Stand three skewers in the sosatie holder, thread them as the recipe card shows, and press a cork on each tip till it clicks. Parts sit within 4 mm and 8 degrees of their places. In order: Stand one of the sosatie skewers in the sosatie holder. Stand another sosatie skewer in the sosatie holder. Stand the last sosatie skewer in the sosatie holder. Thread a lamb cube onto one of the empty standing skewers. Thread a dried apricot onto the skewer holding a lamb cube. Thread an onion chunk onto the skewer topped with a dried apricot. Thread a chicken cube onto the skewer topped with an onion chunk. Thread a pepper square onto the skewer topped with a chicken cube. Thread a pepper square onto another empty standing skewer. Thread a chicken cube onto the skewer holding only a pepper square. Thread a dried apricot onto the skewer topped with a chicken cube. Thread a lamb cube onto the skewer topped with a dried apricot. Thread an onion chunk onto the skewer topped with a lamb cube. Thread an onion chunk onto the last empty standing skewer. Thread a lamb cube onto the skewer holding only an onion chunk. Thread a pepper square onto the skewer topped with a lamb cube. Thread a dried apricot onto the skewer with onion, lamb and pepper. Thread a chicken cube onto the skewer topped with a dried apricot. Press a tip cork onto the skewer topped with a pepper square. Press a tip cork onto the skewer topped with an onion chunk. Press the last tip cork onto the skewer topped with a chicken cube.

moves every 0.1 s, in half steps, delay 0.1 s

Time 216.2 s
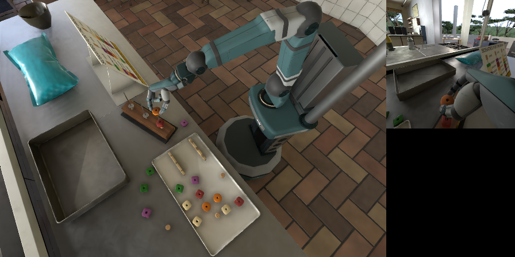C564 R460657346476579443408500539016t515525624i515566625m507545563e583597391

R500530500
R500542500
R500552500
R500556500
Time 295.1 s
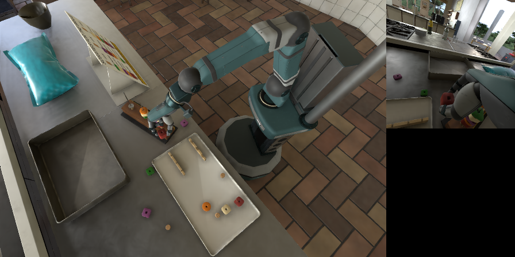C564 R465659326500594465400500500016t515524624i515565625m507545563e574600384

R438464591502520501500
R437468593500520500500
R438476591500518500500
R442488582499516502500
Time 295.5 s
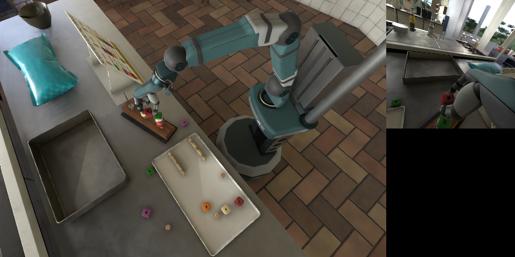C564 R450652346495594466401501516016t515524624i515565625m507545563e567602387

R452498570499514502500
R467504551500510500500
R479508532
R489504518501502502500
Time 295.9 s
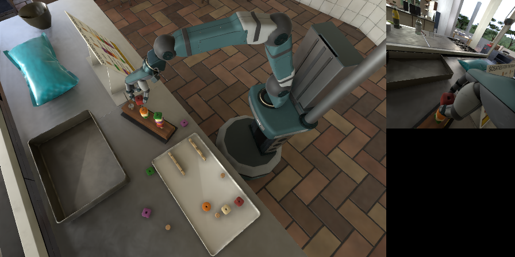C564 R442652357493594467403501523016t515524624i515565625m507545563e562604388

hold
R499500504
hold
R499500502t499511497
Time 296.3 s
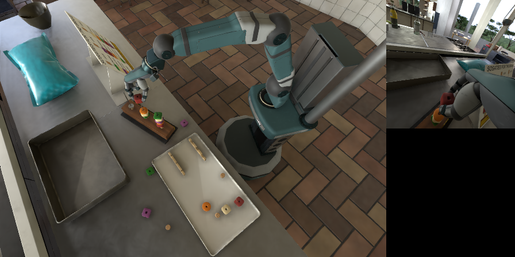C564 R442652358492594467403500523016t515524624i515565625m507545563e562604389

hold
hold
hold
R498506501
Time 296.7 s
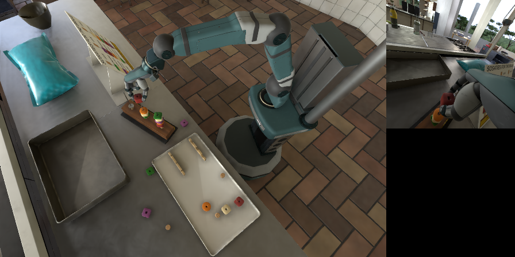C564 R442652358492594467403500523016t514524624i515565625m507545563e562603389

R496512501
R496518501
R500518500
R500520500
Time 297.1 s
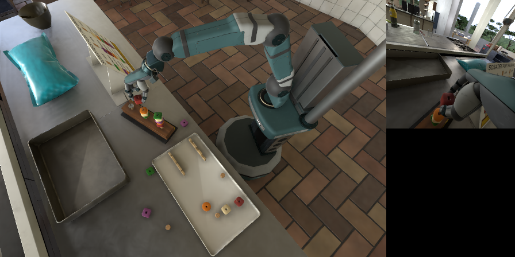C564 R441655358492594467403500523016t514524624i515565625m507545563e561604389

R500524500
R500532500
R500538500
R500542500
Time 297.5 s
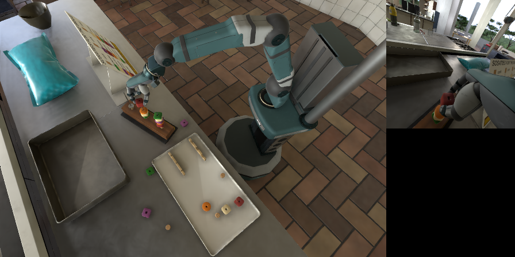C564 R441662358492594467403499523016t514524624i515565625m507545563e561604389

R500544500
R500536500
R501526502
R501514502
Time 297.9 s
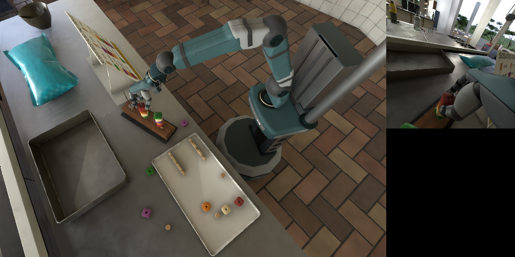C564 R441669358492594467403500523016t514524624i515565625m507545563e560605388

hold
R500500500
hold
Rt500508498i501491498
R500500500t500503500i500497500
Rt500499500i500501500
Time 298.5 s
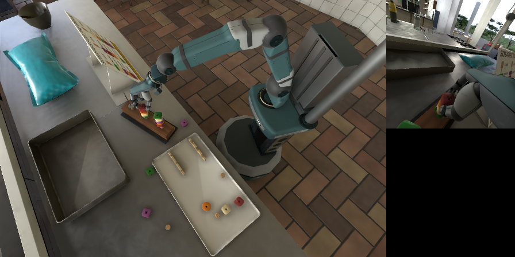C564 R441670358492594467403499523017t514524624i515566625m507545563e560605388

Rt500497500i500503500
Rt500495500i500505500
Rt500489500i500513499m500499505
Rt500493500i500511499m500499506
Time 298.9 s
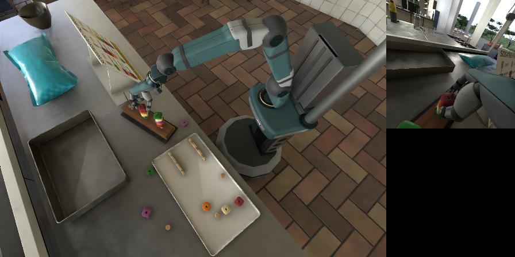C564 R441670358492594467403499523025t514518624i515572626m507544563e560605388

Rt501497500i501507500m499501507
Rm499500506
Rm500500505
Ri500499500m500499504
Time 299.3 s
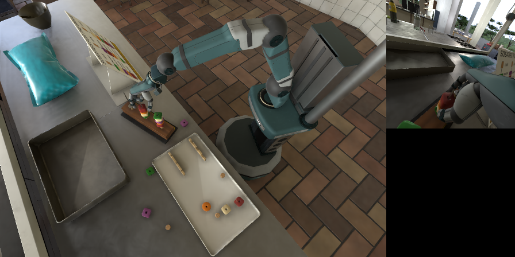C564 R441670358492594467403499523032t515515624i516579626m506544572e560605388

hold
R500498500
R501486502500502500500
R503470505
R505452505
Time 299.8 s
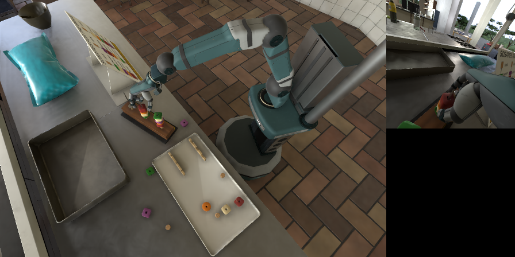C564 R441669358492594467403500524031t515515624i515578625m506544574e560604388

R509440505
R522426502498502499500
R540424498
R564466493496500501500
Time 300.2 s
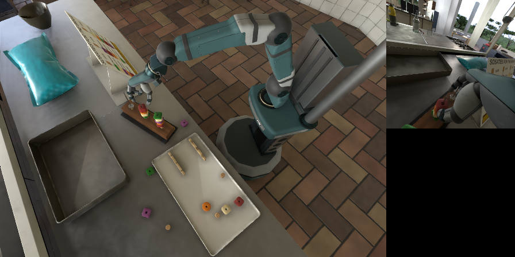C564 R444657359491594466403500524031t515515624i515578625m506544574e564603389

R584522490496500501500
R588560489496500501500
R584574490494500500500
R579580491
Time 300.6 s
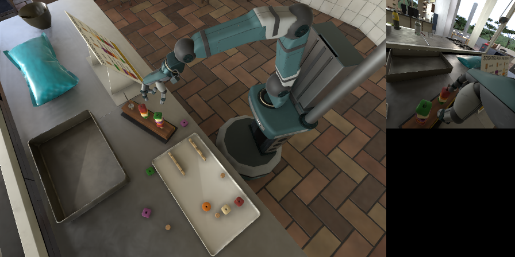C564 R459658357490592463403499525031t515515624i515578625m506544574e579598391

R575582490496498499500
R575582490496498501500
R571580490496500501500
R564572493496500499500
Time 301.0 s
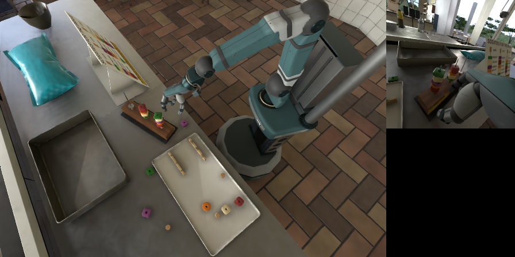C564 R476675355489591460403499524031t515515624i515578625m506544574e589596393

R554560494496498499500
R539544494
R524526496
R511512497
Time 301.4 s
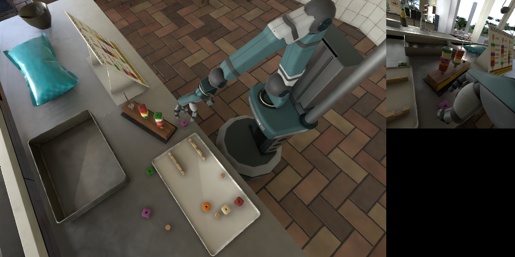C564 R488689354490590457403500523031t515515624i515578625m506544574e593596394

R505506497
hold
hold
hold
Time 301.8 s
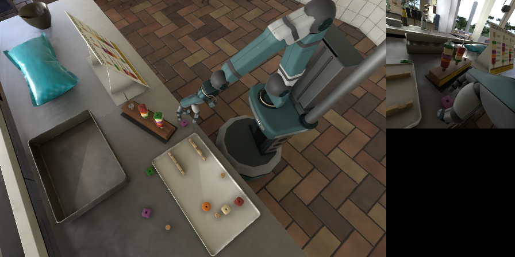C564 R489690354490590457403500523031t515515624i515578625m506544574e593596394

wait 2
R493510502
R486520506500502500500
R482530505
R484534506500502500500
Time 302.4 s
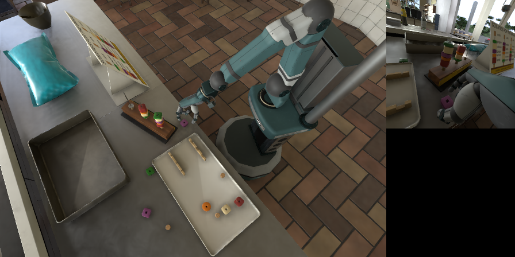C564 R487693354490590457403500524031t515515624i515578625m506544574e589596393

R490532506
R497524503
R499512502
hold
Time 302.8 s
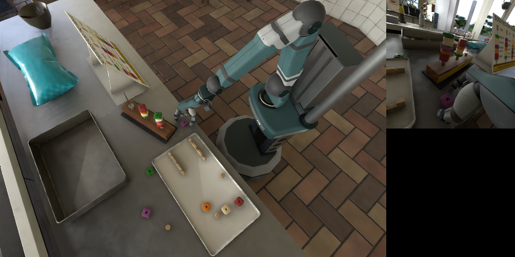C564 R485698355490590458403500525031t515515624i515578625m506544574e585597392

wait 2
Rt500505500i500495500
hold
Ri500495500
Rt500504500i500495500
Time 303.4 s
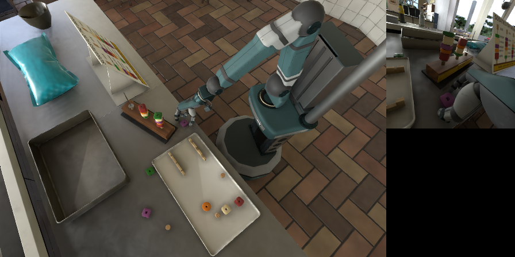C564 R485699355489590458403500525025t515519624i515574626m506544574e585597392

Rt500504500i500495500
Ri500495500
Rt500504500i500495500
Rt500499500i500499500
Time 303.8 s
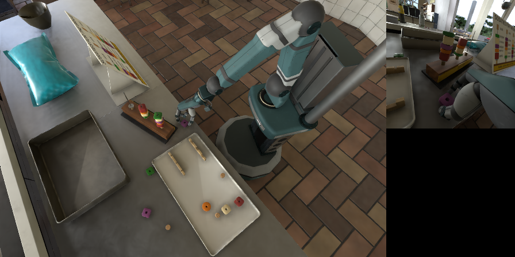C564 R485699355489590458403500525020t515522624i516570626m506544574e585597392

Rt500503499i500496499
Rt501508499i501492498m500500497
Rt501511498i501490497
Rm500500497
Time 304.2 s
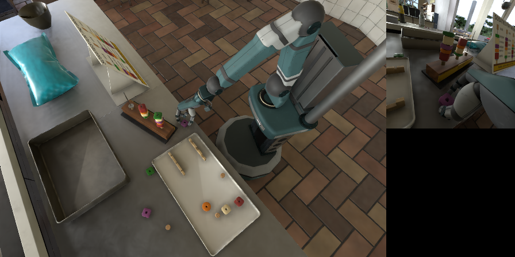C564 R485699355489590458403500525018t515523624i516568625m506544573e585597392

Rt501510498i501490498m500500497
Rm500500497
Rm500500497
Rm500500497
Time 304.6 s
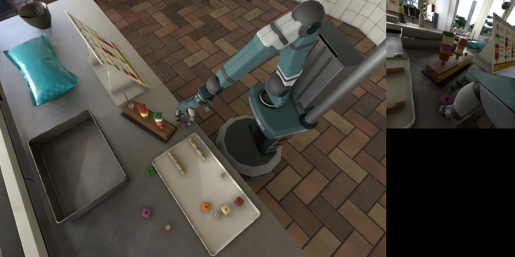C564 R485699355489590458403500525017t515524624i516568625m506544569e585597392

R500494500
R500480500m500500497
R498464501
R494450500500502500500m500500497
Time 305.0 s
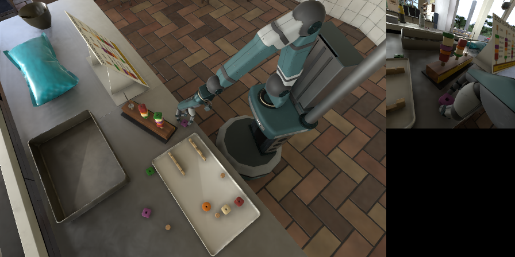C564 R485697355489590458403500525017t515524624i516568625m506544566e586596392

R481438501
R470424502500502500500
R462416502500504500500m500501499
R458412503
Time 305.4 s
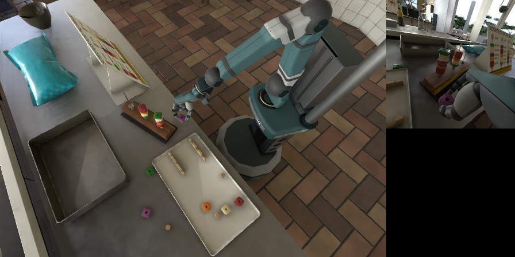C564 R481684355489590458403500526017t515524624i516568625m506544563e591596394

R453412504500504500500
R449412505
R441418505500504500500
R430430506499504502500
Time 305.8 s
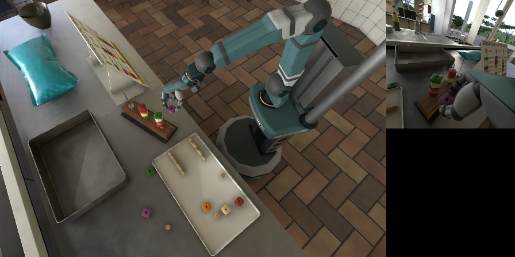C564 R472665356488590458404500528017t515524624i516568625m506545563e589596394

R420446505499504502500
R413462507500506500500
R415480508
R426494507499504502500
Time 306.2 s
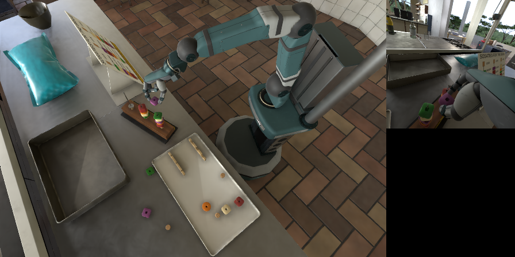C564 R453653357487590458405501532017t515524624i516568625m506545563e573599391

R445502506
R465504505499502502500
R481504503
R491502502
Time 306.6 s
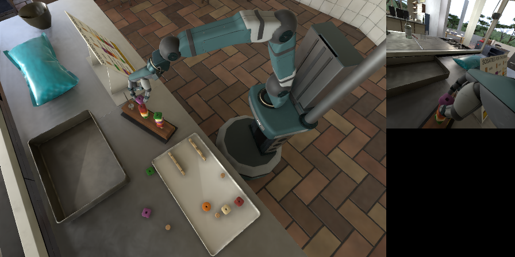C564 R443653358486590459406500533017t515524624i516568625m506545563e566602390

hold
hold
hold
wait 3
R498506501
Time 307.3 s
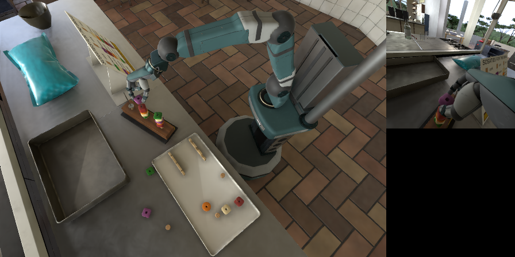C564 R442653358485590459406500534017t515524624i516568625m506545563e565602389

R495512503
R498516501
R500516500
R500518500
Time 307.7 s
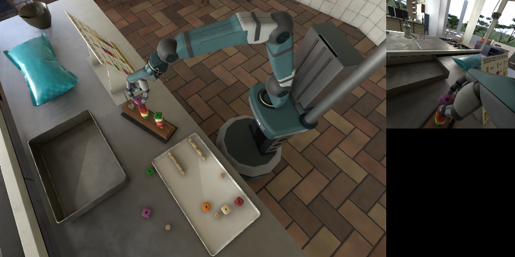C564 R441655358485590459406500534017t515524624i516568625m506545563e564602389

R499522502
R499528502
R500530500
R500528500
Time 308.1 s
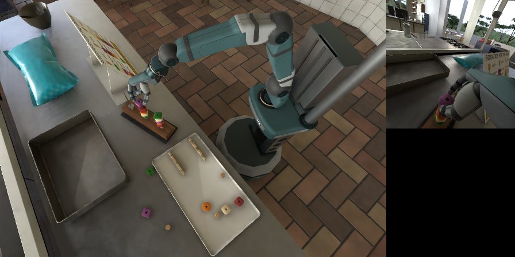C564 R441660358485590459406500534017t515524624i516568625m506545563e564603389

R500522500
hold
R500504500
hold
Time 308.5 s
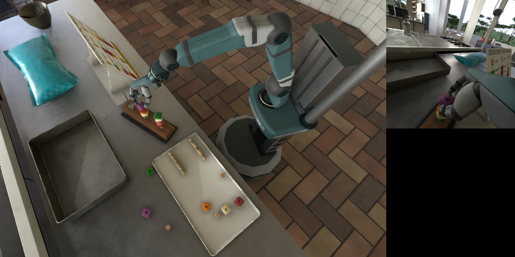C564 R441665358485590459406500534017t515524624i516568625m506545563e563603389

hold
Rt500505499i500495499
Rt499500500i500499500
Rt500498500i500502500
Rt500496500i500504500
Rt500492500i500510500m500499503
